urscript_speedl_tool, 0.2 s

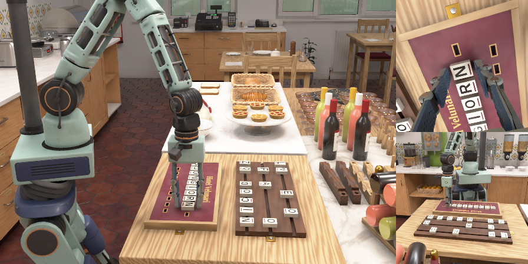R -36 590 1135, 0 100 0, -100 0 9, 47. Base. Camera 629, 0 33 95, 100 1 0

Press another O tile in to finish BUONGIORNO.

speedl(in_tool([0.002, -0.003, -0.055, 0.00, 0.00, 0.00]), a=5)
rq_move(168)
set_base([0.000, 0.000, 0.00])
